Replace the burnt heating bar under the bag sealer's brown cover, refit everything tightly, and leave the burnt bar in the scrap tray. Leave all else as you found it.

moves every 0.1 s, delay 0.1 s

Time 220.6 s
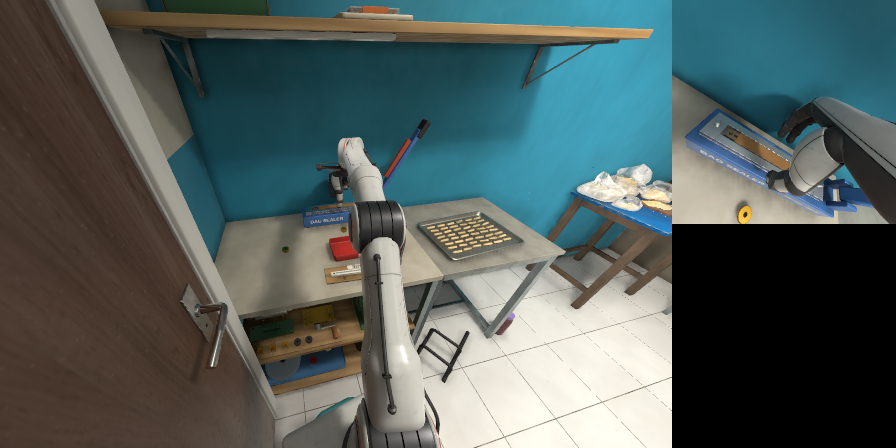C536 R499624474501600500481500598066t522521677i534609678m509609678r486557594l470555584e516562339

Rr500500501
hold
hold
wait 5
R500504499500500501500
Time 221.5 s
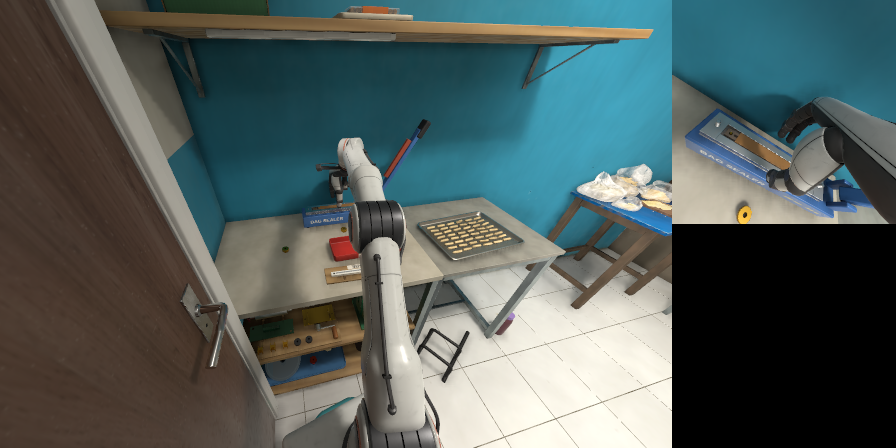C536 R499624474501600500481500598066t522522677i534610678m509610678r486557594l470555585e516562339

R500510499
R500515498499500501500
R500515499
R501512499
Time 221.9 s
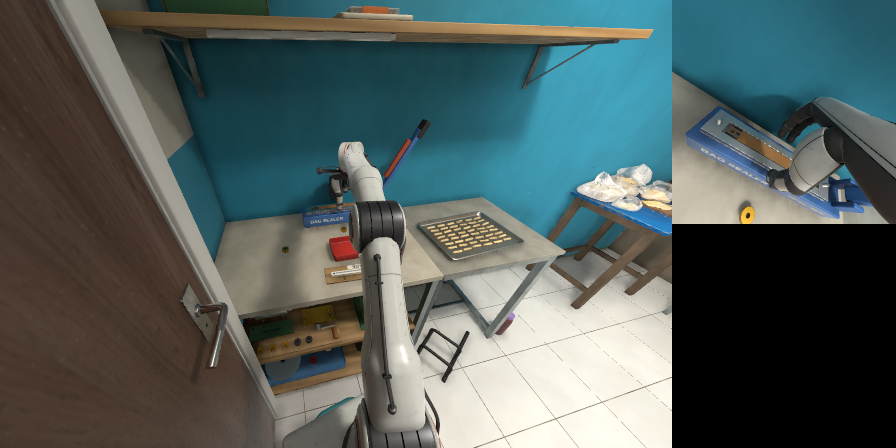C536 R499628474500600500481500598066t522522677i534610678m509610678r486557594l470555585e516563339

R500508499
R500502499
hold
hold
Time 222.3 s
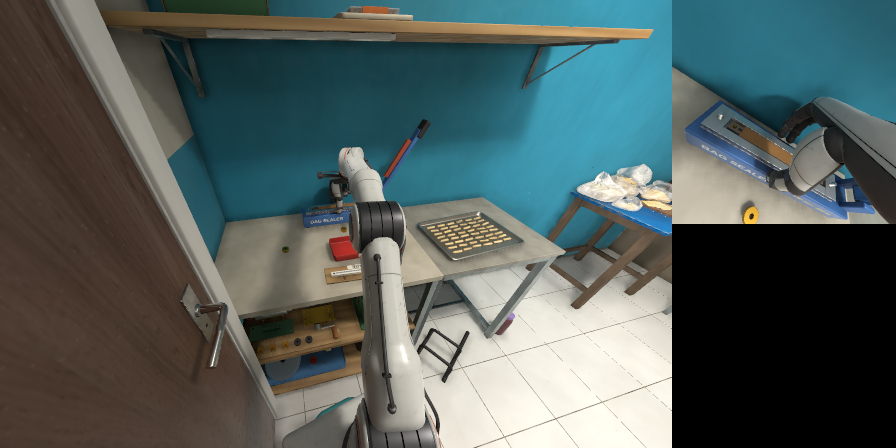C536 R499632474499600500481500598066t522522677i534610678m509610678r486557594l470555585e516563340

Rt500504500i500497500m500498500
Rt500506500i500495500m500495500
hold
Rt500505500i500495500m500501500
Rt500504500i500495500m500501500
